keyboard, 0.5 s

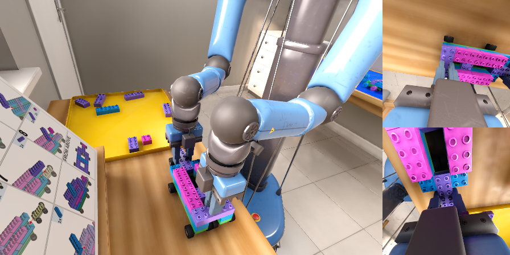R 2 425 443, 0 100 0, -92 -1 -39, 31. L 77 385 260, -1 100 0, -38 0 93, 12. Base. Camera 472, 4 57 82, 100 -7 0

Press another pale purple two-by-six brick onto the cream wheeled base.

R> a1 r9 s3 k1 z15
